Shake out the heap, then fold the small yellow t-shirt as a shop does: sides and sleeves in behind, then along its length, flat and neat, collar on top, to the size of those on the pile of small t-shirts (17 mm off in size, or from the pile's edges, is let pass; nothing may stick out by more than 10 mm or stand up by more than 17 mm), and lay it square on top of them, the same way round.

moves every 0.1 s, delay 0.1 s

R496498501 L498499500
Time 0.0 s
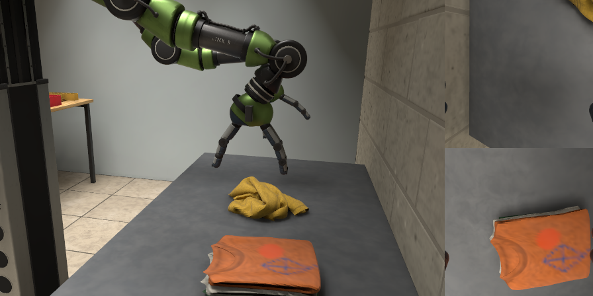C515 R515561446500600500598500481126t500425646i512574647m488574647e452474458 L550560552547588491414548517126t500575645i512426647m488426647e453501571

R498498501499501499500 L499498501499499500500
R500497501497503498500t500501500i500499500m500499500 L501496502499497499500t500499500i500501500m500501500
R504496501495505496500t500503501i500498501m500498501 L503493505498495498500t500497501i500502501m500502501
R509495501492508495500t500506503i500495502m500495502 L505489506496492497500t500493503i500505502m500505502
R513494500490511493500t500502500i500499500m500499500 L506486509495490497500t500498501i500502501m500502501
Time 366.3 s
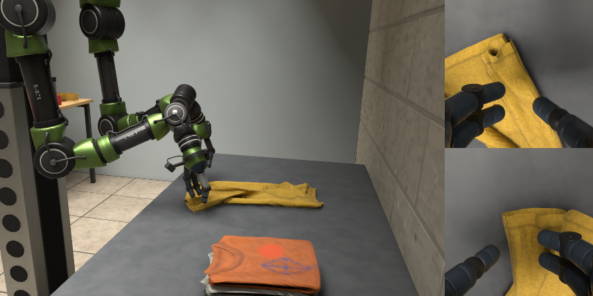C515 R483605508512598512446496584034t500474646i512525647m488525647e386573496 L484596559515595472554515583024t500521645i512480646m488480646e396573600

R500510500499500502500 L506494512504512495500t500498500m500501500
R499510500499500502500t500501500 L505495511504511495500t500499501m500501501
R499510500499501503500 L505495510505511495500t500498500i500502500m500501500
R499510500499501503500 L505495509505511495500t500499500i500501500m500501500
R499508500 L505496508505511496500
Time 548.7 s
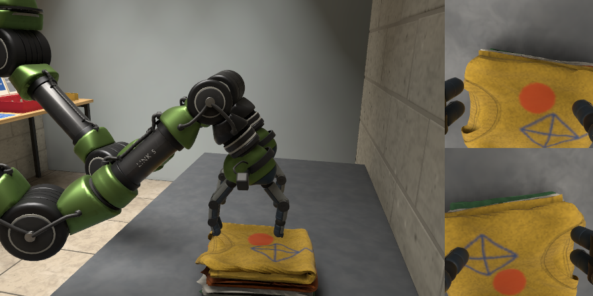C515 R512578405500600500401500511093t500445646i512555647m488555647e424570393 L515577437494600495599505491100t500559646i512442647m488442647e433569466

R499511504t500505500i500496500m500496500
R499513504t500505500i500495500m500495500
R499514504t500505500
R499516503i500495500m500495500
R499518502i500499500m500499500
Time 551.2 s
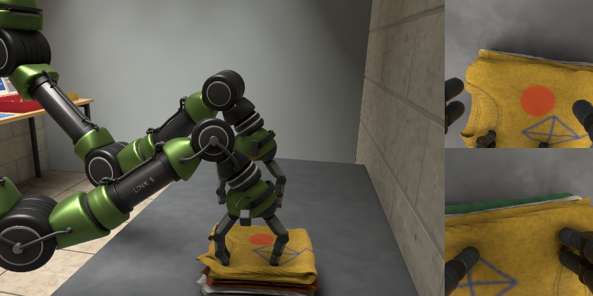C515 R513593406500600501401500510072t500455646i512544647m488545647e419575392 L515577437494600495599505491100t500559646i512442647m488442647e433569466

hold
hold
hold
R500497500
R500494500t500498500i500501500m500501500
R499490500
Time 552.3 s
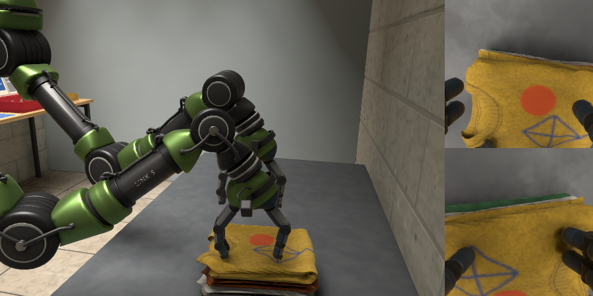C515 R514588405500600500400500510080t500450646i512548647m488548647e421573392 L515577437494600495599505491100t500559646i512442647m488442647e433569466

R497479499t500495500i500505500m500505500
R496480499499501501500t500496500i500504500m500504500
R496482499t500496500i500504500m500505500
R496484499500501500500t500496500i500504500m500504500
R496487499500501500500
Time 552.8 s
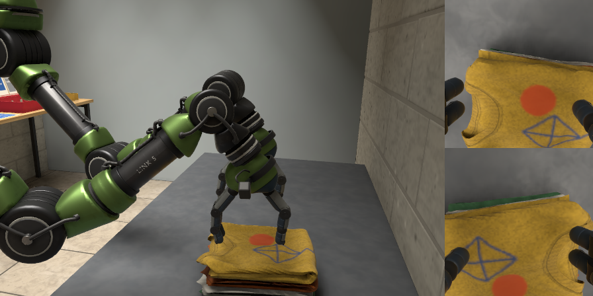C515 R513581405500600500401500511093t500444646i512555647m488554647e423571393 L515577437494600495599505491100t500559646i512442647m488442647e433569466

R496490499
hold
hold
hold
hold
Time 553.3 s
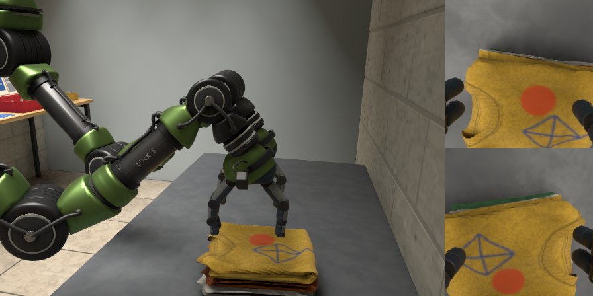C515 R512577405500600500401500512098t500442646i512557647m488557647e424570393 L515577437494600495599505491100t500559646i512442647m488442647e433569466

R500499500500500499500t500502500i500499500m500499500 L500500500500500499500t500499500m500501500
R502499499500500497500t500506500i500496500m500496500 L501500500500500497500t500495500i500503500m500504500
R504499499500500495500t500501500i500500499m500500499 L503499500499500495500t500496500i500504500
R505499499500500494500t500504500i500497500m500497500 L505499500499499493500t500498500i500501500m500501500
R507499499501501492500i500497500m500497500 L508499499499499492500t500495500i500504500m500504500
R509499499501501491500t500502500i500498500m500498500 L509500499499499491500m500505500
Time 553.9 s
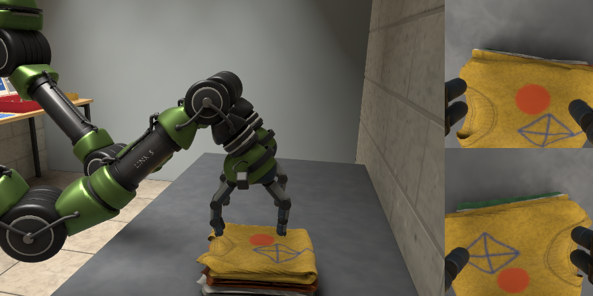C515 R513577404504600500401504512091t500446646i512555647m488554647e423570393 L516577437499600495600500492093t500555646i512445647m488445647e432570466

R510500498501501490500t500505500i500495500m500495500 L510500499498499490500t500495500i500504500
R511500498501501490500i500495500m500495500 L511500499498499489500t500495500i500504500m500505500
R511500498500500490500t500504500i500495500m500495500 L511500498498499489500t500495500i500504500m500505500
R512500499500500490500t500504500i500495500m500495500 L512500498499499489500t500495500i500508500m500505500
R512500499501500489500t500504500i500495500m500495500 L512500498499499489500t500495500i500504500m500505500
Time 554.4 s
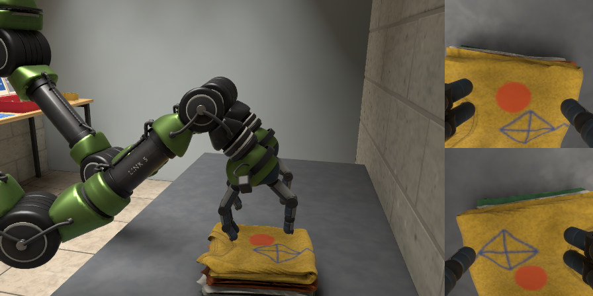C515 R519577404518598501403518513078t500452646i512548647m488547647e420573392 L522577436514599492599486494076t500546646i512452647m488454647e429573467

R512500499501501489500t500504500i500495500m500495500 L512500498498499489500t500495500i500507500m500505500
R512501499501501489500t500505500i500495500m500495500 L512501498498499489500t500495500m500505500
R512501499501501490500t500505500i500495500m500495500 L512501498498499489500t500495500i500508500m500505500
R513501499500501490500t500505500i500495500m500495500 L513501498498499488500t500495500i500505500m500505500
R513501499500500490500t500505500i500495500m500495500 L513501498498500488500t500495500i500505500m500505500
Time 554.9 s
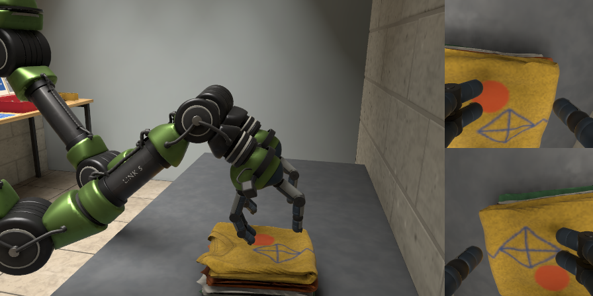C515 R524578403531595502406530514065t500458646i512541647m488541647e418575392 L527578435527596491596473495062t500540646i512460647m488460647e427575468

R514501499500500489500t500505500i500495500m500495500 L513501497498500489500t500495500i500505500m500505500
R514501499501500489500t500505500i500492500m500495500 L513501497499499489500t500495500i500505500m500505500
R514501499501501489500t500505500i500495500m500495500 L513501497499499489500t500495500i500505500m500505500
R514502499501501490500t500505500i500495500m500492500 L513502497499499489500t500495500i500505500m500505500
R514502500501501490500t500505500i500495500m500495500 L514502498498499489500t500495500i500506500m500505500
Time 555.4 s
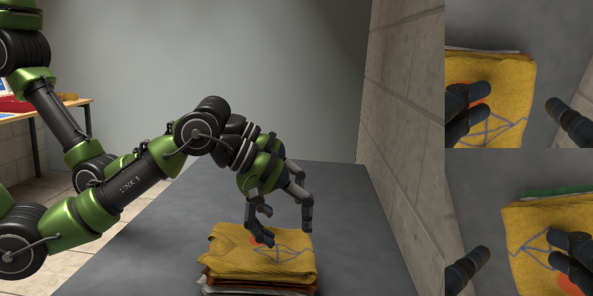C515 R530578403543590502411543515050t500466646i512533647m488533647e416577391 L532578434541591489591459497048t500532646i512467647m488467647e424577468

R514502500501501490500t500506500i500491500m500495500 L514502498498499489500t500495500i500506500m500505500
R515503499500500491500t500506500i500495500m500495500 L515502497498499491500t500495500i500506500m500505500
R517503499500500493500t500506500i500495500m500495500 L516503497499500493500t500495500i500506500m500505500
R519505499t500506500i500495500m500495500 L519505495t500495500i500506500m500505500
R521507500t500506500i500495500m500495500 L521507495t500495500i500506500m500509500
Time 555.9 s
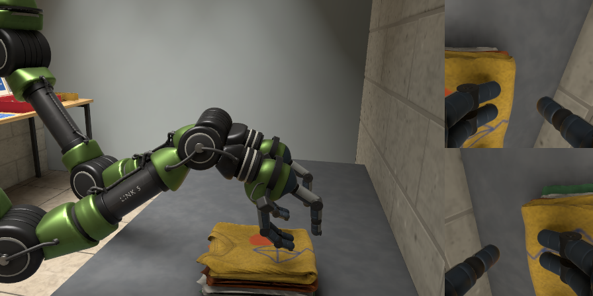C515 R537580403553584502416553516032t500475646i512524647m488525647e415578390 L540580433551585487585448498031t500524646i512477647m488475647e423578469

R520510500t500506500i500495500m500495500 L520509495t500495500i500506500m500505500
R518512500t500506500i500495500m500495500 L517512496t500495500i500506500m500505500
R512514500t500505500i500495500m500495500 L512514497t500495500i500505500m500505500
R507515500i500495500m500495500 L507515498t500497499i500503499m500503499
R503516501t500503499i500498500m500498500 L503516499t500498500m500503500
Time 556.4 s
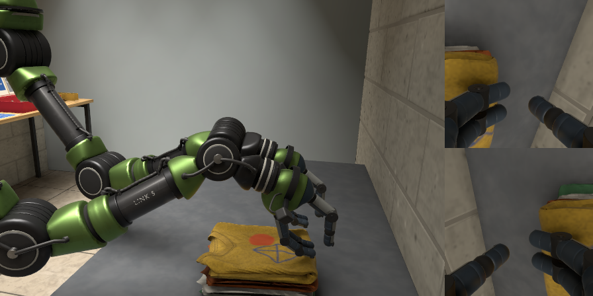C515 R544584403554584502417553516017t500483646i512517647m488518647e418575391 L546584431552585487585447498017t500517646i512484647m488483647e426576468

R500515500t500506498i500496499m500496499 L500515500i500501500m500502500
Rt500501500i500499500m500498500 L499511501
R499506500t500499500
Rt500497501
hold
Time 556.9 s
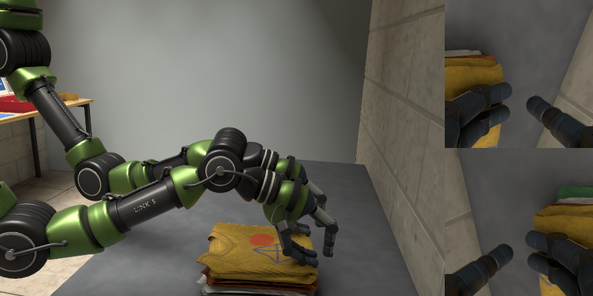C515 R544589403554584502417553516012t500485645i512515647m488515647e417576390 L547589431552584487585447498014t500516646i512485647m488485647e425576468

L499499500
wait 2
R499501500 L499501500
R499504500 L499504500
R499507500 L499507500
R499508500 L499508500
R498508500 L499508500
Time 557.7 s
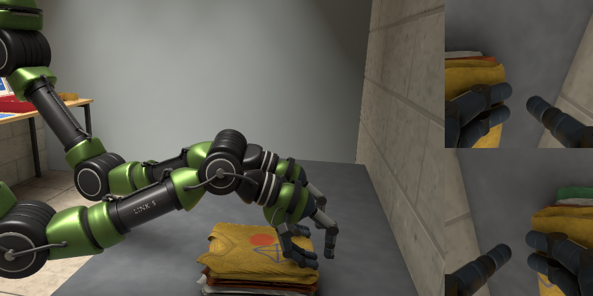C515 R544590403554584502417553516013t500484646i512515647m488515647e417576390 L547590431552584487585447498013t500516646i512485647m488485647e425577468

R498508500 L499508500
hold
hold
R499499500 L499499500i500498500
R500495500i500503501 L499495500
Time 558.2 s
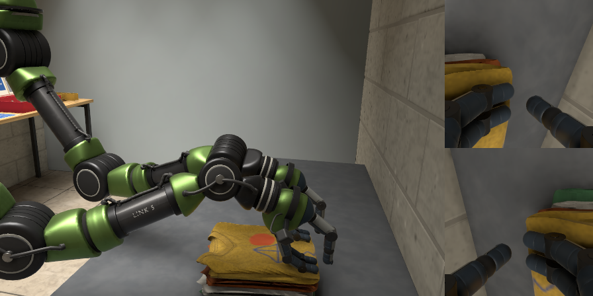C515 R544593403554584502417553516012t500484646i512513646m488513646e416577390 L547592431552584487585447498012t500516646i512487646m488486646e424577469

R500488500m500502501 L499489500i500497501
R499483500i500503501 L499484500i500497501
R498479500m500501500 L498480500i500497501
R496478501i500500499 L497477500i500499501
R492477501i500499500 L493477501
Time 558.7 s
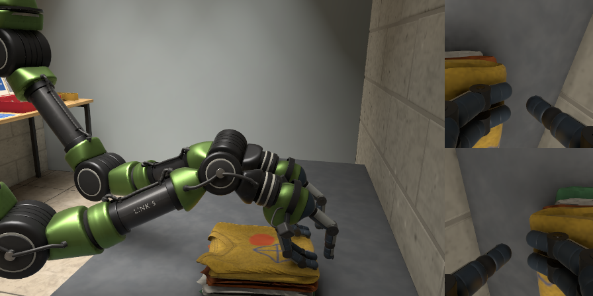C515 R544589403554584502417553516014t500484646i512515647m488515647e417576390 L547589431552584487585447498013t500516646i512485647m488486646e425576468

R488479501i500499500 L488478501i500501500
R484481502 L483481502
R482484502 L481484502
R483488502 L483488502
R485491501 L486491501
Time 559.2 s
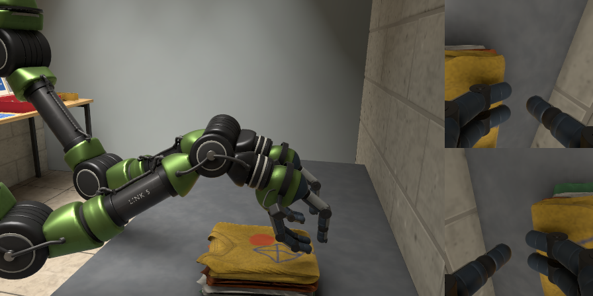C515 R540581403554584502417553516013t500484646i512515647m488515647e416577391 L543581431552584487585447498013t500516646i512485647m488486646e424577468

L490495501
R494497500 L494497500
hold
hold
hold
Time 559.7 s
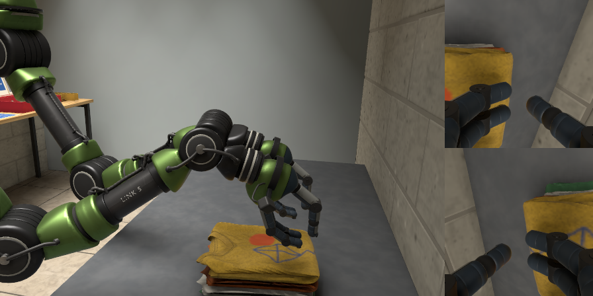C515 R536579403554584502417553516013t500484646i512515647m488515647e414578391 L539579432552584487585447498013t500516646i512485647m488486646e422579468

R495499499 L502499496
R490499497 L505499492
R483501495 L509501486
R478503494 L512502482
R475506493 L513506480
R476508493 L513508480
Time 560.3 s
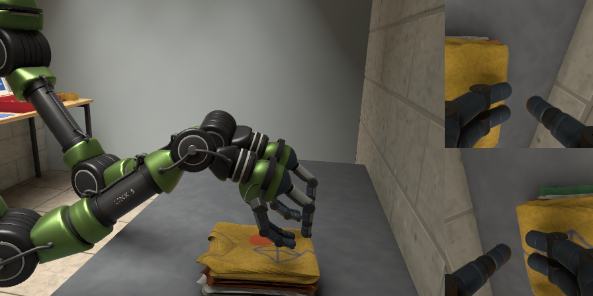C515 R533580402554584502417553516013t500484646i512515647m488515647e411581390 L541580428552584487585447498013t500516646i512485647m488486646e424577467

R480512495 L510512483
R486515497 L507515488
R492517498 L504517494
R495519499 L502519498
R498517500 L500517500
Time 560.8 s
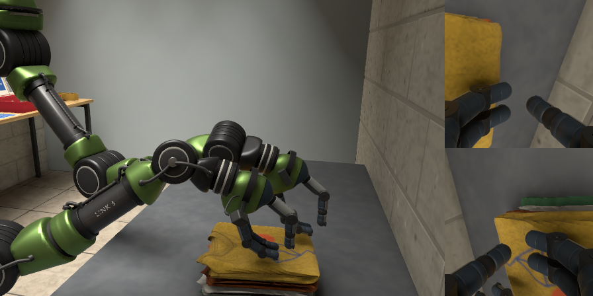C515 R526584400554584502417553516013t500484646i512515647m488515647e404585388 L546584422552584487585447498013t500516646i512485647m488486646e427574464

R498514500 L499514500
R499511500 L499511500
R499510500 L499510500
R499509500 L499509500
R499509501 L499509500
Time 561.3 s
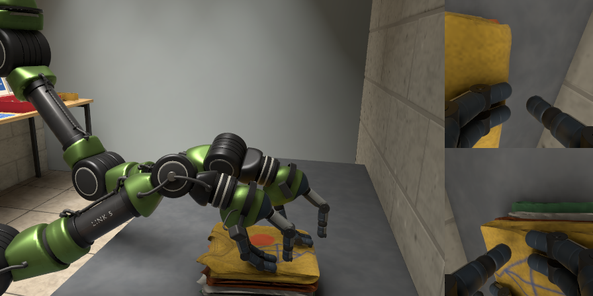C515 R525590400554584502417553516013t500484646i512515647m488515647e402587388 L546590422552584487585447498013t500516646i512485647m488486646e426575464

R499506501
hold
R499498500 L499497501
R499493500i500501500 L499492501
R499487500 L499486501i500499500
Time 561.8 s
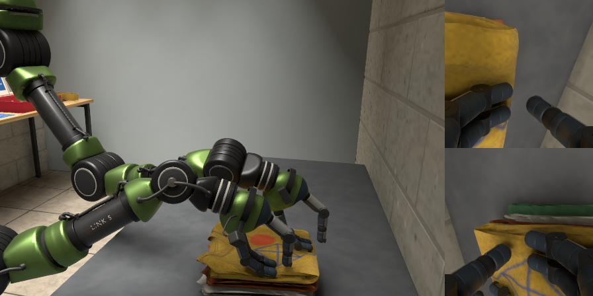C515 R525592400554584502417553516013t500484646i512514647m488514646e401587388 L546593422552584487585447498013t500516646i512486647m488486646e425575464

R500482501 L499482501
R500481503 L496481504
R500482506 L491483508
R501486511 L485486515
R502489515 L479489520
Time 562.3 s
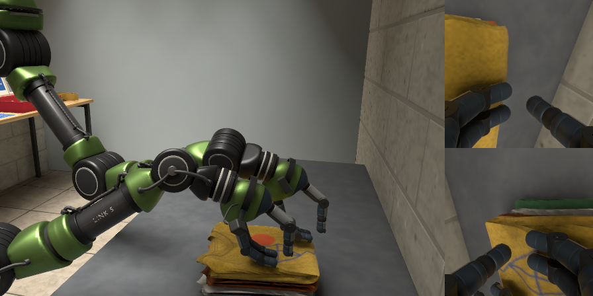C515 R526587401554584502417553516013t500484646i512515647m488515646e403586388 L545587423552584487585447498013t500516646i512485647m488486646e426575464

R503493517 L476493524
R504496518 L475497524
R503501518 L476502524
R503505517 L476506523
R502509514 L481508519
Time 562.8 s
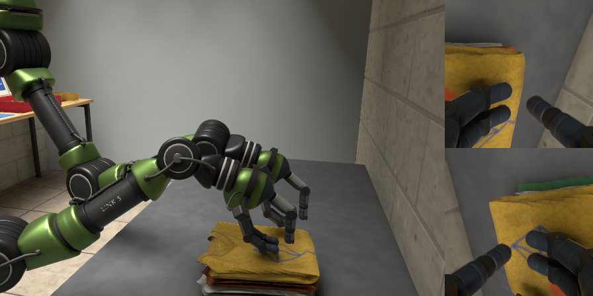C515 R527584407554584502417553516013t500484646i512515647m488515646e406584391 L537585431552584487585447498013t500516646i512485647m488486646e419581469

R501510510 L486509513
R500510506 L492510507
R500511502 L496511503
R500510500 L498511501
R499510500 L499510500
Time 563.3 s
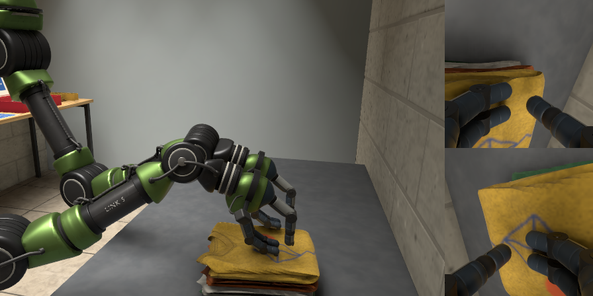C515 R528588411554584502417553516013t500484646i512515647m488515646e406584393 L532588436552584487585447498013t500516646i512485647m488486646e414585473

R499510500 L499510500
R499510500 L499509500
R499507500 L499507500
L499503500
R499499500 L499498500
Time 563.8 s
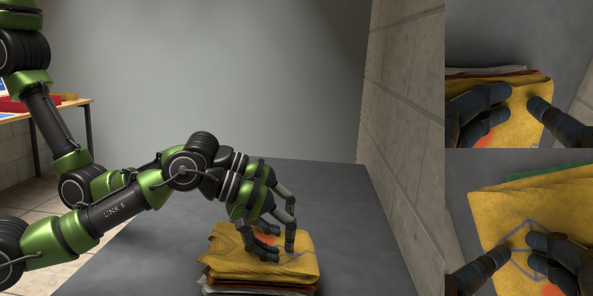C515 R528592411554584502417553516013t500484646i512514646m488514646e404585392 L532592436552584487585447498013t500516646i512485647m488486646e413586473

R499494500 L499493500
R499488500 L499488500
R499484500 L499484500
R495481500 L495481500
R490482501 L490481501
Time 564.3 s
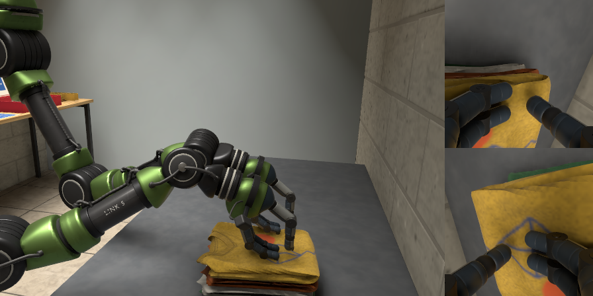C515 R528590411554584502417553516013t500484646i512514646m488514646e405584392 L532590436552584487585447498013t500516646i512485647m488486646e413585473

R483484502 L483484502
R478488503 L478488502
R481492502 L481492502
hold
hold
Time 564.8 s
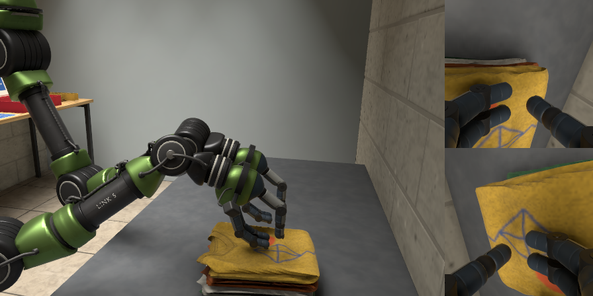C515 R522585412554584502417553516013t500484646i512515646m488515646e403586393 L526585437552584487585447498013t500516646i512485647m488486646e411587473

hold
hold
hold
R490502501 L490502501
R482505502 L482506502
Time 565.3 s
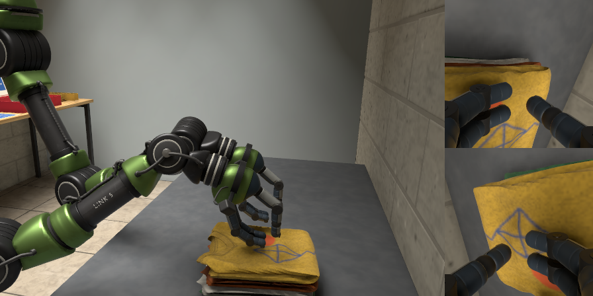C515 R521584412554584502417553516013t500484646i512515646m488515646e402586393 L525584437552584487585447498013t500516646i512485647m488486646e410587473

R480509503 L480510502
R484511502 L484511502
R490512501 L490511501
R495511501 L495511500
R498511500 L498511500
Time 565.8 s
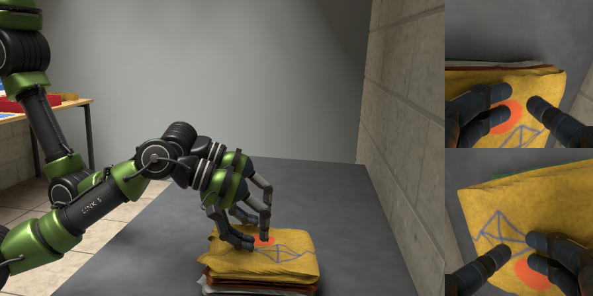C515 R516588412554584502417553516013t500484646i512515646m488515646e396589392 L520588438552584487585447498013t500516646i512485647m488486646e404590475

R499510500 L499511500
R499510500 L499510500
R499509500 L499509500
L499506500
L499503500
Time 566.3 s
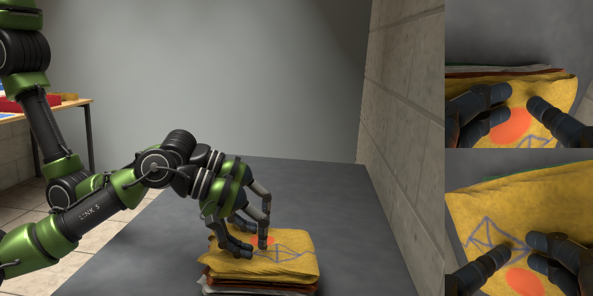C515 R515592412554584502417553516013t500484646i512514646m488515646e395589391 L520592438552584487585447498013t500516646i512485647m488486646e403590476

R499499500 L499498500
R499494500 L499493500
R500488500 L499487500
R499484500i500502501 L499483500
R496482498 L496481500
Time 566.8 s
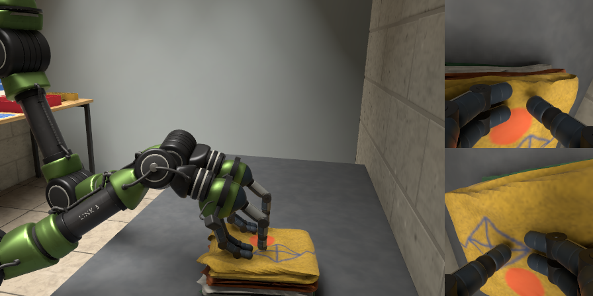C515 R515591413554584502417553516013t500484646i512514646m488515646e395589391 L519591438552584487585447498013t500516646i512485646m488486646e403590476

R491482495 L491482500
R484485491 L484485500
R478488487i500499500 L477488500
R474493485 L473493500
R473497484 L472497501
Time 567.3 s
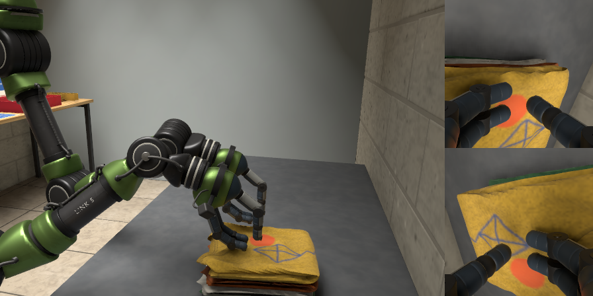C515 R512585410554584502417553516013t500484646i512515647m488515646e394590391 L516585438552584487585447498013t500516646i512485647m488486646e403590475

R473501484 L472502501
R474506485 L473505501
R479509488 L478509501
R485510492 L485510500
R491511496 L492511500
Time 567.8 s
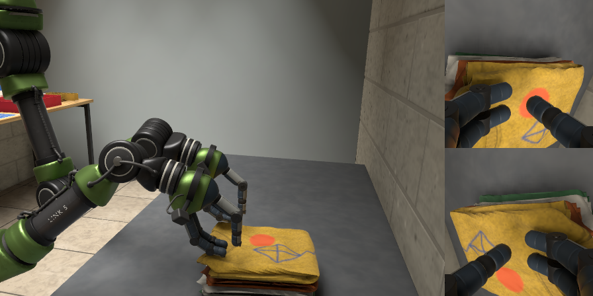C515 R502586405554584502417553516013t500484646i512514647m488515646e386593387 L506586438552584487585447498013t500516646i512485647m488486646e395593478

R496511498 L496511500
R498511499 L498511501
R499510500 L499510500
R499510500 L499510500
R499509500 L499509500
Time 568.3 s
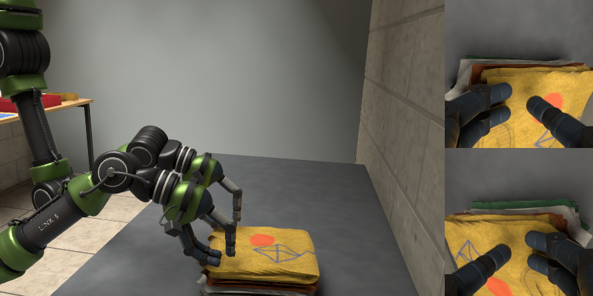C515 R500590403554584502417553516013t500484646i512514647m488515646e382594386 L504590438552584487585447498013t500516646i512485647m488486646e392594479

R499507500i500501500 L499507500
R499503500 L499503500
R499497500 L499498500
R499492500 L499492500
R499486500 L499486500
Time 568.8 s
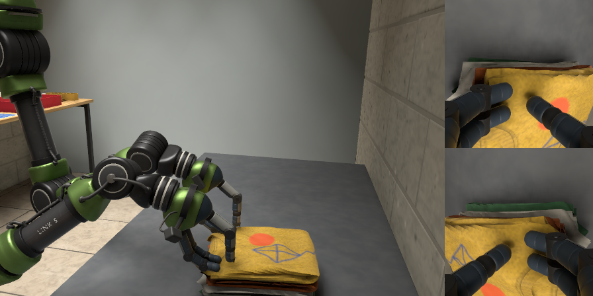C515 R500592403554584502417553516013t500484646i512514646m488515646e381595386 L504592438552584487585447498013t500516646i512486646m488486646e391595479

R499482500t500498500i500504500m500502500 L499481500t500502500i500497500m500497500
R499481500500500502500i500503500 L499481500500500502500
R500483500500500503500t500498500m500502500 L500483500500500503500t500502500m500498500
R500488500500500503500 L500488500
hold
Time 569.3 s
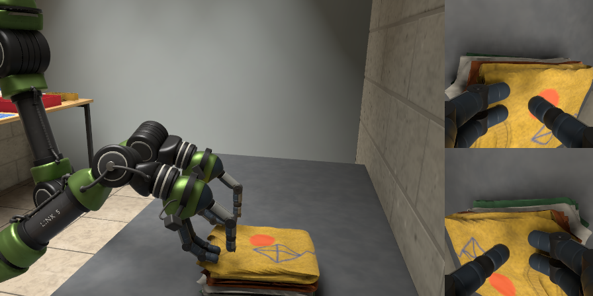C515 R500586403553585502416552516017t500482646i512517647m488516646e385593387 L504586438551585487586449498018t500518646i512483646m488483646e395593478

hold
hold
R499498501
hold
Rt500497500i500503500m500503500 L499499500501500501500t500503500i500497500m500497500
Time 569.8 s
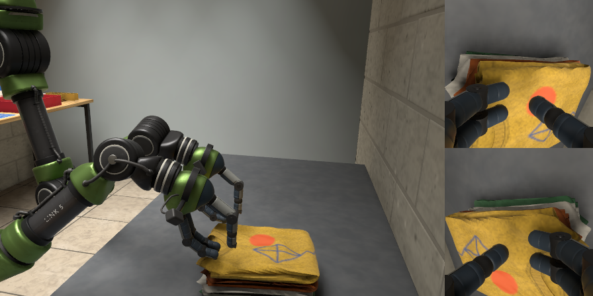C515 R500585403551586502415550516018t500482646i512517647m488517647e386593387 L504585438550586487586450498018t500518646i512483646m488483646e395593477

R500497500500500503500 L500497500501500503500
R501494500500500505500t500496500i500503500m500504500 L501494500501500505500t500504500i500497500m500496500
R502492500501499507500t500496500i500504500m500505500 L502492500501500506500t500504500i500496500m500495500
R503492501501499507500 L503492500501501507500t500504500
R504492501500499507500t500495500i500506500m500505500 L503492499501501507500t500505500i500494500m500495500
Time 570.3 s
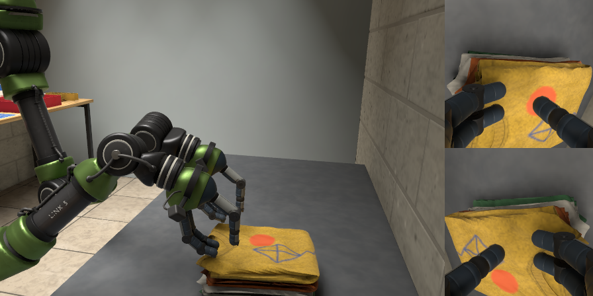C515 R500584404548588502413547516026t500478646i512521647m488521647e389592388 L504584438546588488588453498026t500522646i512479646m488479647e398592476

R504493501500499507500i500504500 L503493499501501508500i500496500
R504494501500499508500t500494500i500506500m500506500 L504493499501501508500t500506500i500494500m500494500
R505494501500499508500t500497500i500503500m500503500 L504494499501501508500t500503500i500497500m500496500
R506494501500500508500t500494500i500506500m500506500 L505494499501500507500t500506500i500494500m500494500
R506494501500500508500t500497500i500504500m500503500 L505495499501500507500t500503500i500496500m500497500
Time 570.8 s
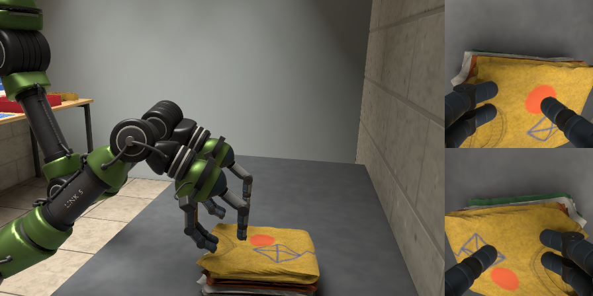C515 R502582404539592503409538515040t500471646i512528647m488528647e397589389 L506582438537592489593462496040t500529646i512472647m488472647e406589473

R506495501501500508500t500493500i500507500m500507500 L505495499501500507500t500507500i500493500m500494500
R505495501501499507500t500497500i500503500m500503500 L505494499501501508500t500503500i500497500m500497500
R505494501501499507500t500493500i500507500m500507500 L504494499502501508500t500507500i500493500m500493500
R505494501500499507500t500497500i500504500m500504500 L505493499501501507500t500503500i500496500m500496500
R505493501500500507500t500493500i500507500m500507500 L505494499501501507500t500507500i500493500m500493500
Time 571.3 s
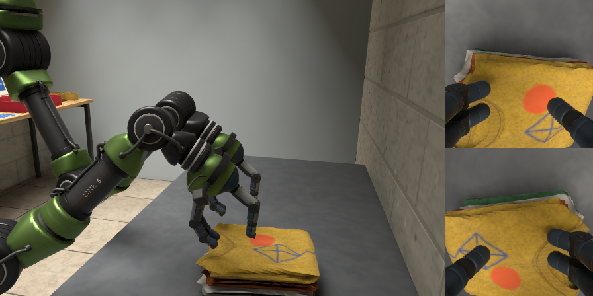C515 R505580404529596504405528515054t500464646i512535647m488535647e405585390 L508580437527596490596472495054t500536646i512465647m488465647e413585471

R505493500500500507500t500497500i500503500m500504500 L505494499501501507500t500503500i500496500m500496500
R505493501500500507500t500493500i500507500m500507500 L505493499501500507500t500507500i500493500m500493500
R506493501500499507500t500496500i500504500m500504500 L505493499501500507500t500504500i500496500m500496500
R506493501500499507500t500493500i500507500m500507500 L505493499501500506500t500507500i500493500m500493500
R506493500500499506500t500496500i500504500m500504500 L505494499501501506500t500504500i500496500m500496500
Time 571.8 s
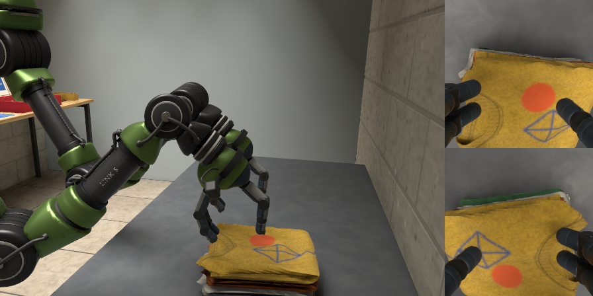C515 R507578405520598505403519514070t500456646i512543647m488543647e412580391 L510578437518598492598481494070t500544646i512457647m488457647e420580469

R506494500500500506500t500493500i500507500m500507500 L506494499501501506500t500507500i500493500m500493500
R506494500500500506500t500496500i500504500m500504500 L506494499501501507500t500504500i500496500
R506494500501500507500t500493500i500507500m500507500 L506493499501500507500t500507500i500493500m500493500
R506493500501499507500 L506494499501500507500
R506494500501499507500t500493500i500507500m500507500 L506494499501500506500t500506500i500493500m500494500
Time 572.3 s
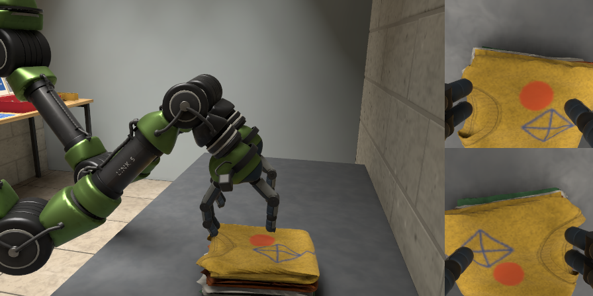C515 R510576405510599505401509514088t500447646i512552647m488552647e420574392 L512576437508599493599491493089t500554646i512448647m488448647e427574467

R507494500500499506500 L507494499501501506500t500505500m500495500
R507494500500499506500t500494500i500506500m500506500 L507494499501501506500t500506500i500494500m500494500
R507494501500499506500t500495500i500505500m500505500 L507494499501501506500i500495500m500495500
R507494501500500506500t500495500i500505500m500505500 L506494499501501506500t500505500i500495500m500495500
R506495501500500506500t500496499i500505499m500504499 L506495499501500505500t500504500i500496500m500496500
